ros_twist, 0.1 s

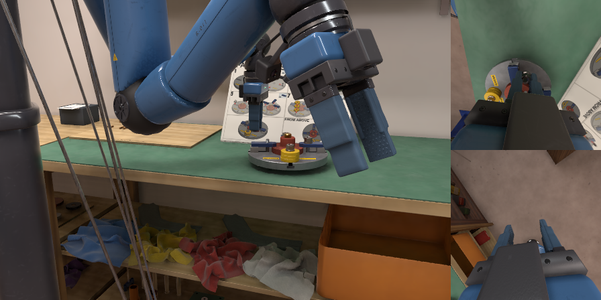R 195 -574 225, 14 -44 -89, -95 -31 0, 57. L 507 106 103, 0 1 -100, 74 67 0, 18. Base. Camera -117 -852 337, 46 85 -26, 88 -48 -1

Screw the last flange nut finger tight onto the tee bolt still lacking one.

right_twist: {linear: {x: 0.000, y: 0.000, z: 0.000}, angular: {x: 0.00, y: 0.00, z: 0.00}}
right_gripper: {position: 0.057}
left_twist: {linear: {x: 0.024, y: -0.118, z: 0.008}, angular: {x: -0.03, y: 0.02, z: 0.58}}
left_gripper: {position: 0.000}
cmd_vel: {linear: {x: 0.000, y: 0.000}, angular: {z: 0.00}}
